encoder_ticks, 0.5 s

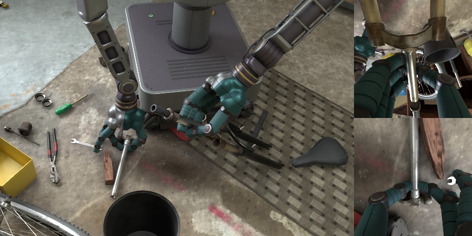R joints 57 117 5 58 23 -20 24, 381 -343 30, 15 -4 -99, -33 -94 -1, 15, tips 0 -17 232, 37 125 232, 0 26 234, -37 126 232. L joints 26 96 21 87 126 4 31, 611 -146 401, 17 -65 -74, 98 15 10, 0, tips 0 10 230, 37 -6 235, 0 -12 235, -37 -1 232. Torso joints 16. Camera 1372 -420 1402, -62 18 -76, 20 98 7
2693,3377,2105,2706,2315,1819,2324,15,0,-17,232,37,125,232,0,26,234,-37,126,232,2340,3142,2282,3035,3480,2093,2396,0,0,10,230,37,-6,235,0,-12,235,-37,-1,232,16

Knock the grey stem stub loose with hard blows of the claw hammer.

2689,3369,2103,2719,2324,1817,2323,0,0,2,223,37,124,232,0,-1,223,-37,125,232,2334,3134,2276,3041,3484,2096,2397,0,0,-6,222,37,2,231,0,0,230,-37,5,229,16
